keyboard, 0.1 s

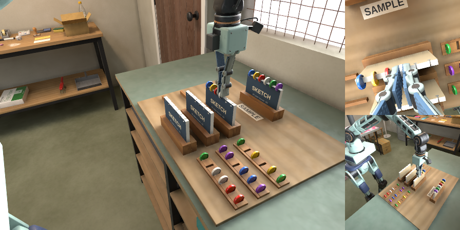R 127 318 585, 0 100 0, 41 -1 -91, 4. Base. Camera 457, -4 56 83, 100 7 0

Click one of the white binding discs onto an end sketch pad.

> z15
